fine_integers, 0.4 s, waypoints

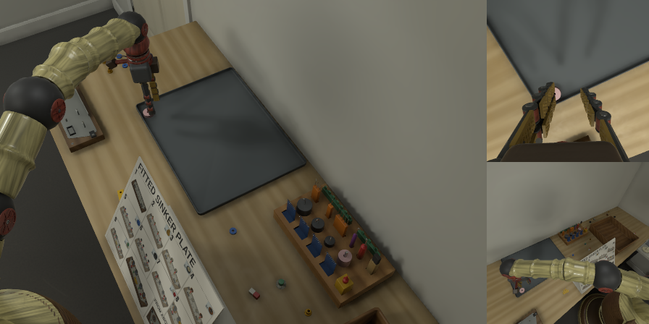R 431 701 93, 2 -3 -100, -12 -99 3, 45. Base. Camera 491 -356 1196, 12 57 -81, 98 -22 -1
43135,70070,9256,31064,-1868,409,4487,0,0,0

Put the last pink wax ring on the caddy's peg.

40969,73493,4378,31424,153,-92,4486,0,-12,0
